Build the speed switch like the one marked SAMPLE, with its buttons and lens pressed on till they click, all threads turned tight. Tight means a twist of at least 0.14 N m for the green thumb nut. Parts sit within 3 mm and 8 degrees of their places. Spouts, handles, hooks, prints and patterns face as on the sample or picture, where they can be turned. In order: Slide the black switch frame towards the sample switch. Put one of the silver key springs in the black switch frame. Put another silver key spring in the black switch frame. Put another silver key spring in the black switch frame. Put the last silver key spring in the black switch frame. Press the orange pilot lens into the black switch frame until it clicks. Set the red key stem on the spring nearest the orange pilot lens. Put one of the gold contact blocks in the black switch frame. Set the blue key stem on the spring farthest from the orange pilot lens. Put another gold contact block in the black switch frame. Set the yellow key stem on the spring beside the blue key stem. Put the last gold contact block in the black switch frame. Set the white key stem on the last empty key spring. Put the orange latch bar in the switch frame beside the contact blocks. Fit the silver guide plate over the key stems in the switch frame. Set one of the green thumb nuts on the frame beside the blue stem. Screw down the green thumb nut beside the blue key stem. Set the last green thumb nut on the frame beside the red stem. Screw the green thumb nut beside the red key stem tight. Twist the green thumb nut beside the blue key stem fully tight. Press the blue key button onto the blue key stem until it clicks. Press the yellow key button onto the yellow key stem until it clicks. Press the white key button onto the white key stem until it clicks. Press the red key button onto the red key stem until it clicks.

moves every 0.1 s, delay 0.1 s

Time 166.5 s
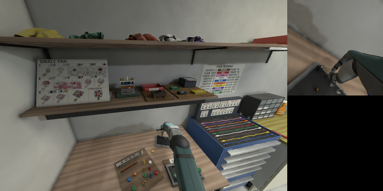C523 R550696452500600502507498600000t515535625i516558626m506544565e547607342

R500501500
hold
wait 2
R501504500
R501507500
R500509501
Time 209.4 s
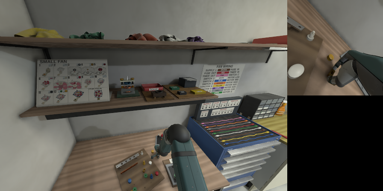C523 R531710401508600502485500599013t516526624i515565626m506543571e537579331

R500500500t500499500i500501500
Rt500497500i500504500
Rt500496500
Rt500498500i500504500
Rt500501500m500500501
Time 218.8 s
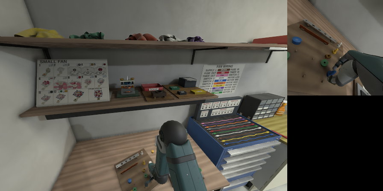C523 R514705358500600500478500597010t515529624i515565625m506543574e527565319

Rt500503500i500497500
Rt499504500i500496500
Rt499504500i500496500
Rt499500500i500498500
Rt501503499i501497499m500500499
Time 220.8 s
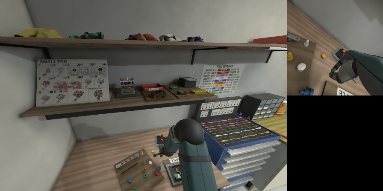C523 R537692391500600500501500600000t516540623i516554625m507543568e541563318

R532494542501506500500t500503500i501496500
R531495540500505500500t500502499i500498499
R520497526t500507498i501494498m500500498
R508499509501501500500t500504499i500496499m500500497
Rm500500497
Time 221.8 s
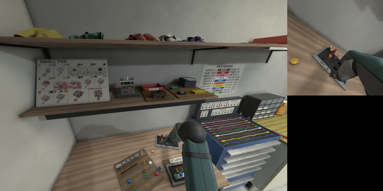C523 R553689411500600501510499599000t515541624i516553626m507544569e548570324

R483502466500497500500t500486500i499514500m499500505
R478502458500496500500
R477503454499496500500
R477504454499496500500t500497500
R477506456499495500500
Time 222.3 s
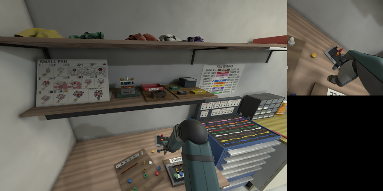C523 R543690392500600501505499600012t515528624i516566626m506544574e544562318

R479508462500496500500
R487512478500498500500
R494515491499499500500
R498511498
R499505500
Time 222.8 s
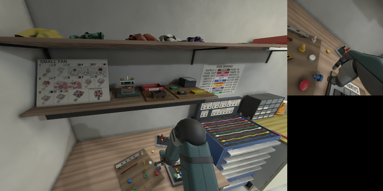C523 R535696377500600501499499600014t515527624i516567626m506544574e540561316

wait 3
R500500500
hold
hold
R499501499500497498500t500498500i500503500
R498503499500493496500
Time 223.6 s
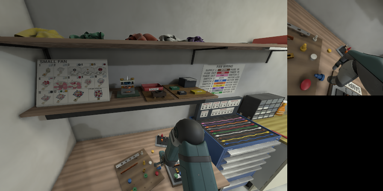C523 R535697377500600501498499600014t515527624i516567626m506544574e540562317

R496505498501490493500t500498500
R495507497501487491500
R495507497501485490500
R495507497502485490500
R495507496503486491500
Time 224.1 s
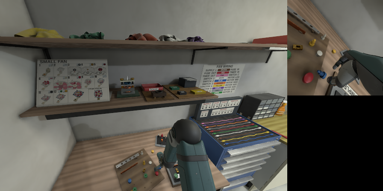C523 R534700375513599503478500598017t515525624i516569626m506544574e538563319

R495508496503487491500
R496511497502490493500
R497514498501493496500
R498515499501497498500
R499513500
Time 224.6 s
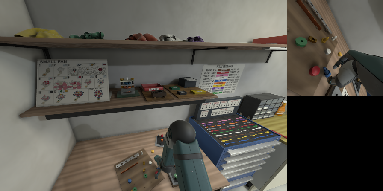C523 R532705374525596511458500591017t515525624i516569626m506544574e536568323

R500509500
R500505500500500500500
hold
hold
R500500500
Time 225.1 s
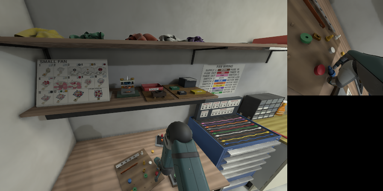C523 R532710374526596512457500590017t515525624i516569626m506544574e535571326

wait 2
R500501500t500502500i499498500
R501502500t500505500i499494500
Rt500505500i500494500
Rt500505500i500493500
Rt500504500i501493500
Rt500504500
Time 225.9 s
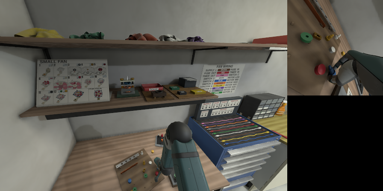C523 R532710374526596512457500590009t515530624i515563626m506544574e536572326

Rt500503499i500495498
Rt501507498i501492497m500500498
Rt501511497i502489496m501500497
R500499500t501511497
R500494500t501512497i502489497m500500497
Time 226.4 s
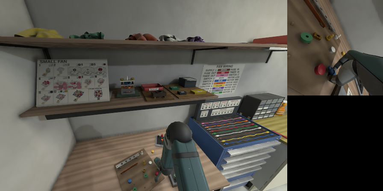C523 R532710374526596512457500590007t515530624i516560626m506544572e536572326

R500487500m500500497
R500475499m500500497
R500465501
R499462505499504503500m500500497
R499466510497508506500
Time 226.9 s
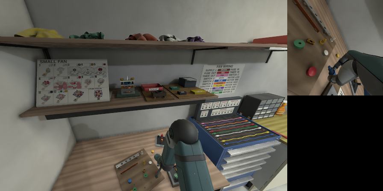C523 R532698375525596512458500591007t515530624i516561626m507544568e536564319

R498480515496511508500
R498495518496513510500m500500497
R497502519497515511500
R497503518498515511500
R498503517499515511500m500501498
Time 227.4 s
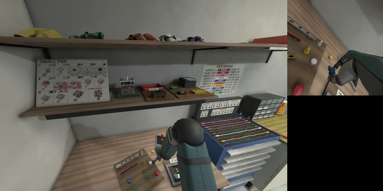C523 R530691383510600502480500598007t515530624i516561626m507544564e537559314

R498503518499516511500
R497503518500516511500
R497503517501515511500
R498503516501515511500
R498503516502515511500
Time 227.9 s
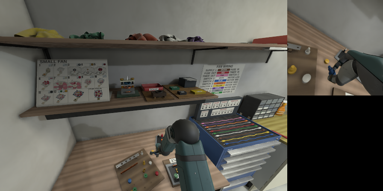C523 R528693392489599501509500600008t515530624i516561626m507545563e537564319

R498503516503514511500
R498503516503514511500
R497503516503513511500
R497504515504512511500
R497504515505511510500
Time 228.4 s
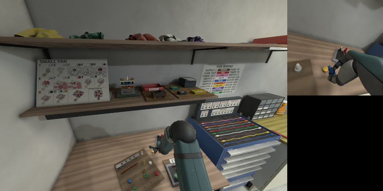C523 R525695401469595511535500594008t515530624i516561626m507545563e537569324

R497504515505510510500t502512497
R497504515505510510500
R497503516506510510500
R497504515506509510500
R497504515506508509500
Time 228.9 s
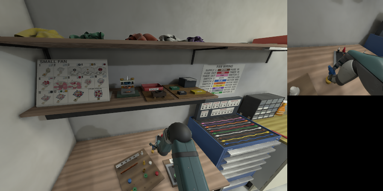C523 R523696410455585527552500585008t516531625i516561626m507545563e537575328

R496504515507507509500
R496504515507507509500
R496504515507506509500
R497506515507506509500
R497513514507505508500
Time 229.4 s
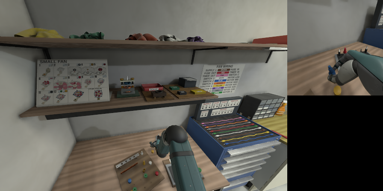C523 R520698419446572543562500578008t516531625i516561626m507545563e536582333

R497520512506504507500
R498523508504502504500
R500521503
R501514500
R501506500
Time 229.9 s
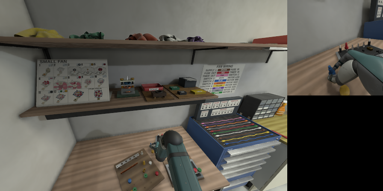C523 R519708424442565550566500575008t516531625i516561626m507545563e535595339

R501502500
hold
hold
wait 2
R500504500
R500508500
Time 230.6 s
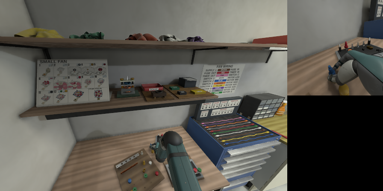C523 R519709424443564550566500575008t516531625i516561626m507545563e535597339

R500506500
hold
hold
Rt502508498i501492498
Rt500503499i500497499
Rt500499500i500501500
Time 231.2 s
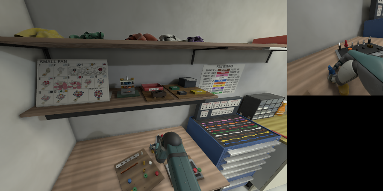C523 R519711424443565550566500575008t516531625i516561626m507545563e535599340

Rt500497500i500503500
Rt500495500i500505500
Rt499493500i499508499m500499505
Rt499497500i499505499m500499504
Rm500500506
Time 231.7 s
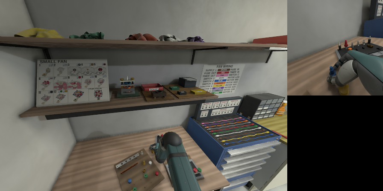C523 R519711424443565550566500575015t516525625i516566626m507545563e535599340

Rm500500506
R500498499499500500500t499501500i500499500m500500504
R500496499498499498500
R500496500496497496500m500500502
R500496501495496494500
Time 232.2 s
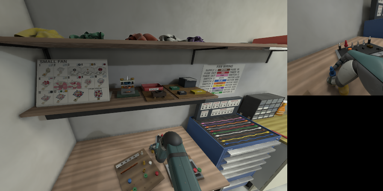C523 R519711423443566549565500576017t515525625i515569625m507544571e535598339

R499497502494495492500
R499497502493494491500m499500502
R499497502493493491500
R499497502494493491500
R499497502494492490500m500500501
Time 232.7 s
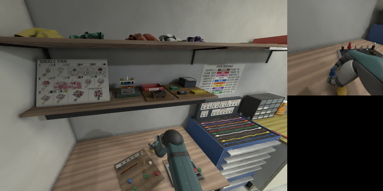C523 R519710424449579535557500582016t515525625i515568625m506544573e535593338

R499498501494491490500
R499498501494491490500
R499498502495490490500
R498497502495489489500
R498498501496489489500
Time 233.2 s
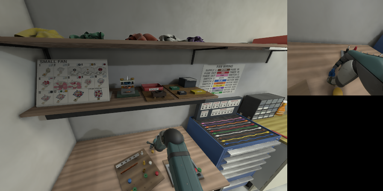C523 R519709424461590519543500590016t515525625i515568625m506544574e534591337

R498497502496488489500
R498498502496487489500
R498498502497487489500
R498499501498486489500
R498498500499485489500
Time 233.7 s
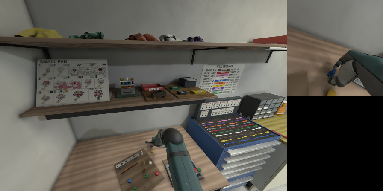C523 R519708424477597505520500598016t515525625i515568625m506544574e534590337

R498498500499485489500
R498498501500486490500
R498500500500488492500
R498500500500492494500
R499499500500494496500
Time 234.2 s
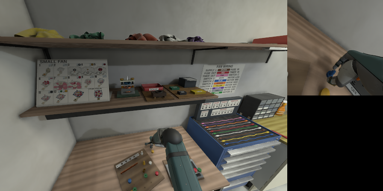C523 R519708424496600500494500600016t515525625i515568625m506544574e532590337

hold
hold
R500500500
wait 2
Rt501505500i500496500
hold
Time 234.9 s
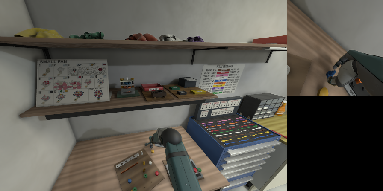C523 R518708424500600500489500599016t515525625i515568625m506544574e532590337

Rt500502500i500499500
Rt500506499i500495499m500500499
Rt500505500i500496500m500499500
Rm500499500
Rt500504500i500497500m500500501
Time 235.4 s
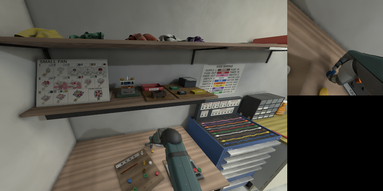C523 R518708424500600500489500599005t515533624i515563625m506543574e532590337

Rt499504500i500496500
Rt499505500i500496500
Rt500501500i500499500
Rt501505498i501496498m500500498
Rt501507497i501493497m500500497
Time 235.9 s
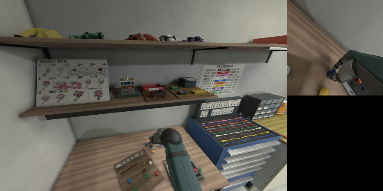C523 R518707424500600500489500599002t515535625i515561626m506543575e532590337

R500495500t501507497
R500485500t501508498i501493498m500500497
R508477502500501500500m500500497
R521473507500503500500m500500497
R534475512500506500500m500500497
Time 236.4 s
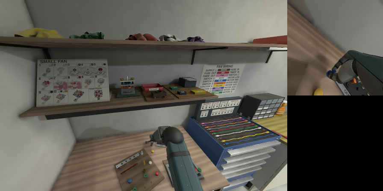C523 R521700425500600500490500600000t515536624i516560625m506544570e533586335

R544482517500507500500
R549489519500508500500i501492498m500500497
R550491519501508500500
R551490518501508500500m500500497
R551489518501508500500
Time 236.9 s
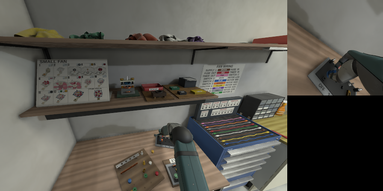C523 R545692434500600501505499600000t515536624i516560625m506544566e543586335

R551490519501508500500m500500497
R551490519500507500500
R550494518500507499500
R547501516501506499500
R536509512501505499500
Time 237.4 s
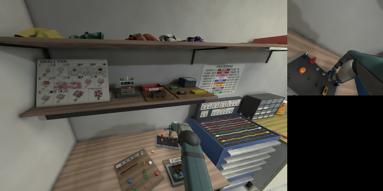C523 R571688445500600501518499598000t515536624i516560625m506544563e554594337

R519515506
R506515502
R501509500
R500504500
R500501500
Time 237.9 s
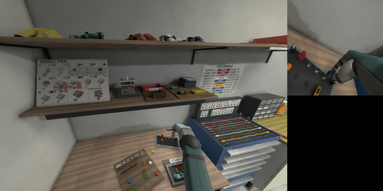C523 R579694447500600501521499598000t515536624i516560625m506544563e559603339

hold
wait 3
R500503500
R500506499
R500508499
R500508499
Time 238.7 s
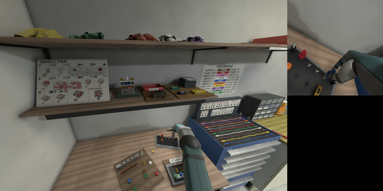C523 R579695447501600502521498598000t515536624i516560625m506544563e559604340

R500509500
R500509500
R499506500
hold
R500500500
